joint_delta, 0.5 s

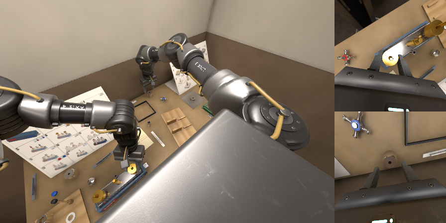R joints 92 23 -126 48 -56 20 123, 695 -366 74, 14 0 -99, 0 100 0, 61. L joints 100 -17 -116 106 -66 26 166, 282 2 105, -31 31 -90, 70 71 0, 40. Torso joints 754. Base. Camera 107 -49 643, 47 -40 -79, -65 -76 0

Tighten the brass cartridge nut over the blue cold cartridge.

R501500500501500500500500 L500507504522506468518515 B500500500
